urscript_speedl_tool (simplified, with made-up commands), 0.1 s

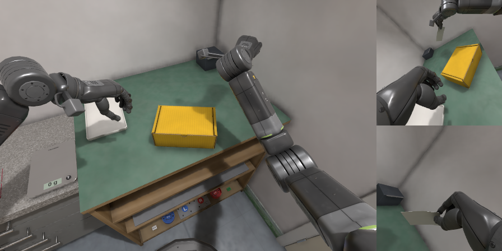R 197 319 608, 29 77 57, 35 -64 68, 0, tips 15 40 124, 16 52 125, 6 44 68, -10 42 60, -22 40 55. L -198 361 365, 10 99 13, -63 16 -76, 21, tips 15 -29 125, 21 -65 125, 4 -64 125, -12 -65 122, -27 -67 109. Base. Head -4 46. Camera 1373, 0 75 66, 100 1 0

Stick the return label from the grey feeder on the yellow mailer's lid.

right: speedl(in_tool([0.060, -0.104, -0.121, 1.02, 0.24, -0.48]), a=5)
right: rq_move(255)
right: set_thumb([0.000, 0.000, 0.000])
right: set_index([0.000, 0.000, 0.000])
right: set_middle([0.000, 0.000, 0.000])
right: set_ring([0.000, 0.000, 0.000])
right: set_little([0.000, 0.000, 0.000])
left: speedl(in_tool([0.000, 0.000, 0.000, 0.00, 0.00, 0.00]), a=5)
left: rq_move(201)
left: set_thumb([0.000, 0.000, 0.000])
left: set_index([0.000, 0.000, 0.000])
left: set_middle([0.000, 0.000, 0.000])
left: set_ring([0.000, 0.000, 0.000])
left: set_little([0.000, 0.000, 0.000])
set_base([0.000, 0.000, 0.00])
set_head([0.00, 0.00])
